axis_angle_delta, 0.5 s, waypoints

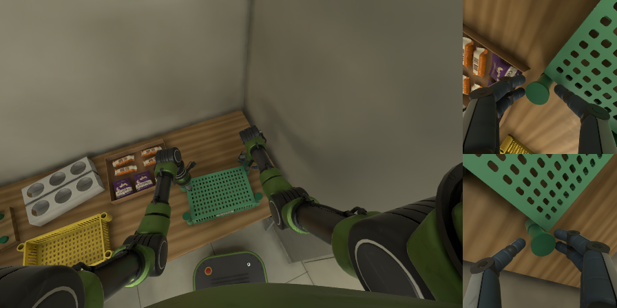R 564 -160 100, 15 22 -96, 56 78 27, 46, tips 0 -32 145, 12 30 146, -12 31 147. L 519 170 101, 25 20 -95, -74 -59 -32, 46, tips 0 32 145, 12 -31 146, -12 -31 147. Base. Camera 101 -10 1021, 50 -7 -86, -14 -99 0

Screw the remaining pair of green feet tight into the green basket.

right position: 0.2 0.0 0.0; rotation: 0.00 0.00 1.00 76.7; gripper: 4.5; thumb: 0.0 0.0 0.0; index: 0.0 0.0 0.0; middle: 0.0 0.1 -0.1
left position: 0.2 0.0 0.0; rotation: -0.01 0.01 1.00 75.6; gripper: 4.6; thumb: 0.0 0.0 0.0; index: 0.0 0.0 0.0; middle: 0.0 0.0 0.0
base: 0.0 0.0 0.0
